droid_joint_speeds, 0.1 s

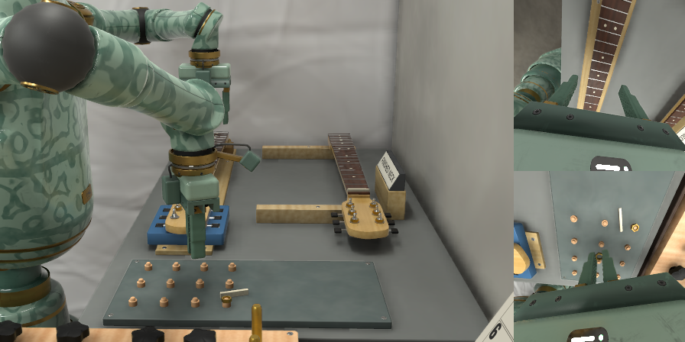R joints 113 53 -125 126 -118 79 -152, 382 -239 63, 0 -1 -100, 35 -94 1, 12. L joints 80 76 -71 134 128 -117 6, 344 314 140, 0 1 -100, 100 0 0, 75. Torso joints 339. Base. Camera 502 -1183 469, -3 96 -29, 100 3 -1

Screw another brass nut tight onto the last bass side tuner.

[-0.11, -0.59, 0.21, -0.05, 0.10, -0.06, -0.14, 1.00, 0.00, -0.01, 0.00, -0.03, 0.00, 0.00, -0.02, 0.32, -0.001, 0.000, 0.000, 0.00]
